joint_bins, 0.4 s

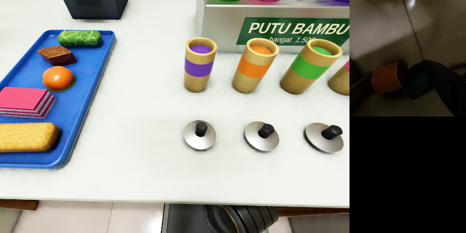R joints -33 101 -42 65 7 22 -83, 539 -111 95, 42 -88 -23, -10 21 -97, 27, tips 13 19 104, 18 59 105, 3 59 105. Torso joints 20. Base. Head 6 56. Camera 10 166 980, 55 6 -83, 10 -99 0

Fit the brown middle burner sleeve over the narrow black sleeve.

141 131 127 119 125 126 123 85 128 128 128 128 128 128 128 128 128 128 128 128 128 128 128
